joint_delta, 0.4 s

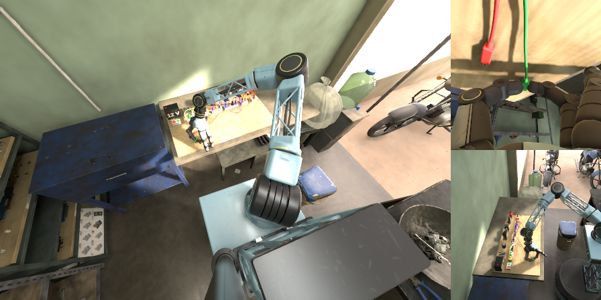R joints 39 73 66 109 130 -55 9, 599 176 33, -30 35 -89, -77 -63 1, 5, tips 0 -16 157, 30 111 168, 0 12 160, -30 110 168. Torso joints 559. Camera 4 180 855, 48 -17 -86, -33 -94 0

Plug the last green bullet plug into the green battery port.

R506488515502512487500495t500509495i500487508m500483490r500487508
